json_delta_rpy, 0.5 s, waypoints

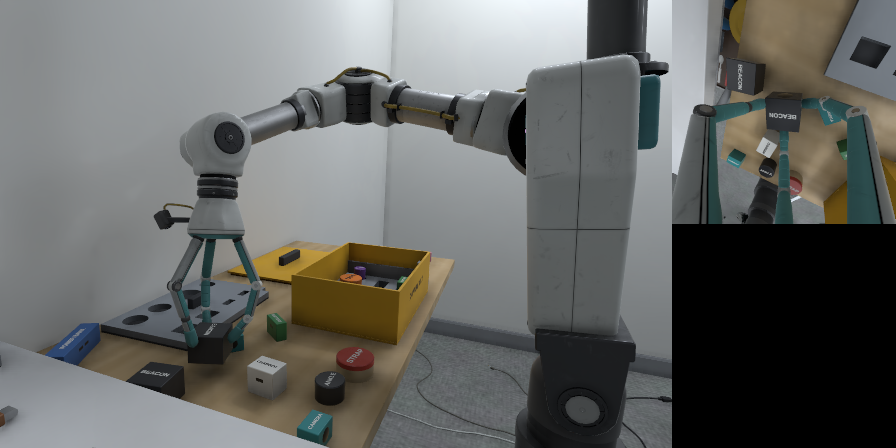R 485 101 62, -9 19 -98, -11 -98 -19, 53, tips 0 -35 199, 31 18 200, -24 14 199. Base. Camera 79 539 343, 42 -89 -19, -90 -43 2

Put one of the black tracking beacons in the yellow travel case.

{"arm": {"position": {"x": -28.4, "y": -121.2, "z": 90.6}, "rotation": {"roll": 0.0, "pitch": 0.1, "yaw": -11.5}, "grip": 0.22, "thumb": {"thumb_x": 0.0, "thumb_y": 7.1, "thumb_z": -1.4}, "index": {"index_x": -10.0, "index_y": -7.0, "index_z": -3.0}, "middle": {"middle_x": 8.7, "middle_y": -5.4, "middle_z": -2.2}}, "base": {"forward": 0.1, "left": -0.2, "turn_left": 0.0}}
